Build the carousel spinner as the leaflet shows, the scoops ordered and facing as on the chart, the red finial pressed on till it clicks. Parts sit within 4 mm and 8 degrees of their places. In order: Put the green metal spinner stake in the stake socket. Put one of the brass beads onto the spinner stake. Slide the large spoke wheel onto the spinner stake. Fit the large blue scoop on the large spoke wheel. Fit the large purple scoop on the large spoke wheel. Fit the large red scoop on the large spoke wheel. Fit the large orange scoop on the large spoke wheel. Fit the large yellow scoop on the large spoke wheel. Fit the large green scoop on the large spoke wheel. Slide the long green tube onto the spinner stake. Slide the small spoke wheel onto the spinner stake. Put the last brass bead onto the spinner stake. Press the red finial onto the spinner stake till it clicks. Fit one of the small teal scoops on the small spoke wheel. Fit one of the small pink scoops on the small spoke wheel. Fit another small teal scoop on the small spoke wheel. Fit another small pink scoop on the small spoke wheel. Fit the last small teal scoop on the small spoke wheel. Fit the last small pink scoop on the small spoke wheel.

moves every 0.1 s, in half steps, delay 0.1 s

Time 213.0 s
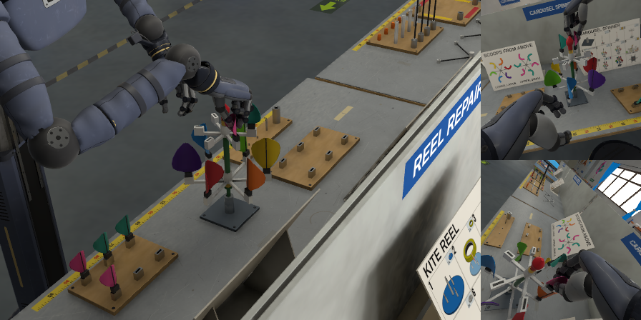C534 R486712601506600503586493551000t515539624i523556625m505554625r490543556l478542551e405679533 L445736660484591461408500540033t515477625i523430625m506429625r490459566l478461560e392656748

Rr500499504l500499503
Rt500494500m501506500r500498507l500499504
Rl500499502
R500498500r500500503l500500502
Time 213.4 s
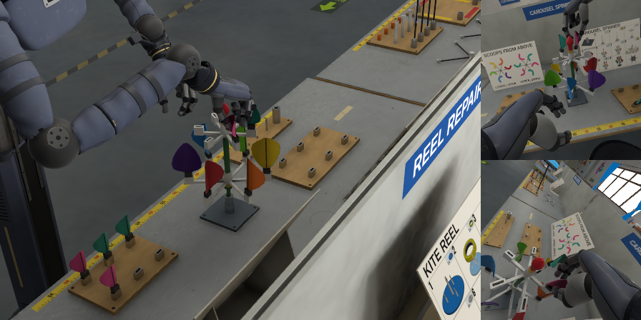C534 R486712601506600503586493551017t515531624i523563625m506563625r490541560l478541554e405679533 L445736660484591461408500540033t515477625i523430625m506429625r490459566l478461560e392656748

R498494500r500500502l501498503
R498486498t500501500r500500503l501499504
R498474498t501505499i500498500m500499500r500500502
R496460498t500501500i500499500r500500501
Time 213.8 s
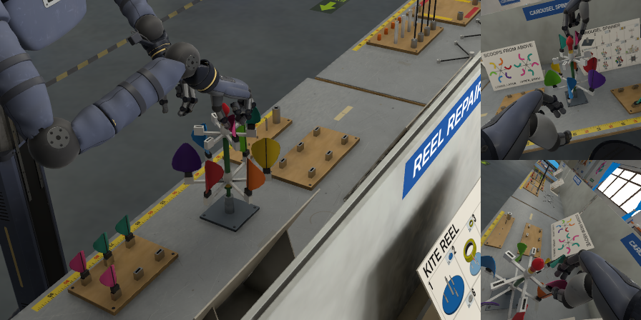C534 R486711601506600503586493551018t515530624i523563625m506564625r490540565l479539558e406679532 L445736660484591461408500540033t515477625i523430625m506429625r490459566l478461560e392656748

R488446496500506500500t500504499i500498499m500498499
R474442492500514502500t500498500i501500500m500499500
R450456487500522502500t500498501
R430478483500528502500i500501501m500500501
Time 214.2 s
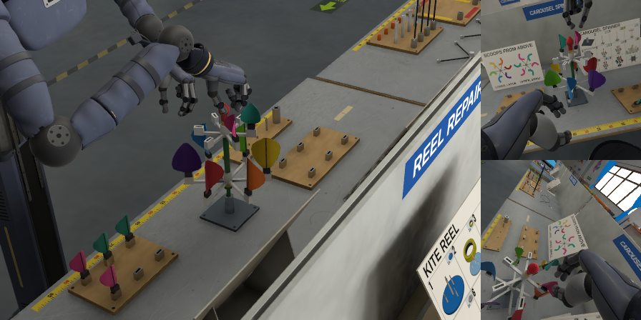C534 R483700600506600503588494547013t515534624i524561625m506562624r490540566l479539559e407678531 L445736660484591461408500540033t515477625i523430625m506429625r490459566l478461560e392656748

R420506479500532502500e446522485
R418528479500532502500
R416546477500532504500
R416556479500532504500
